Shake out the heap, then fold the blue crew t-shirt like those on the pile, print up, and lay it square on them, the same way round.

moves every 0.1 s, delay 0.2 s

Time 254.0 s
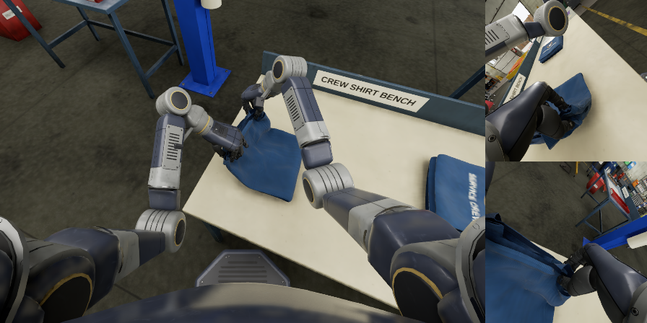C560 R513640383511599498419510558005t519537624i521559627m505556626r487551623l473551609e551610302 L494640339512599500403512520005t514471624i521452625m508451625r488452622l472412610e455625280 E500560

R505472498502500502500 L505472497503500501500
R505469498503500502500 L505470497503500501500
R504469499503500502500 L504470498503500502500
R503470499502500502500 L503470499503500502500e495491517
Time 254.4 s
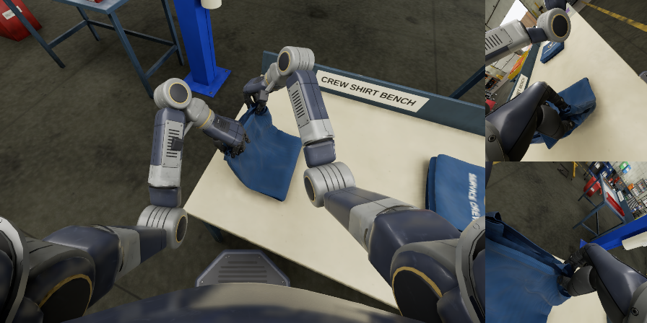C560 R514631383509600501419507558005t519538624i521559627m505556626r487551623l473551609e551610302 L495631338510599504402509519005t514471624i521453625m508451625r488452622l472412610e456623283 E500560

R503470499502500502500 L503470499503500502500e486490520
R502469500503500501500 L502470500503500502500e484488521
R502469501503500501500 L501470501503500501500e485486522
R502469504503500502500 L501470504503499501500e487484523
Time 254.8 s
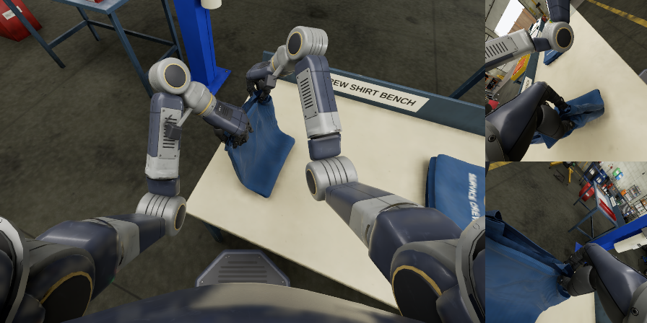C560 R515618383506600505419502558005t519538624i521559627m505556626r487551623l473551609e552607305 L497618338507599508402505520005t514471624i521453625m508451625r488452622l472412610e454620290 E500560

R502470506503499502500 L502470506504499501500e490481523
R502470507503499502500 L502470507504500501500e492479523
R502471508503500501500 L501471508503500501500e493479522
R501473509502500501500 L500472509503499501500e494478521
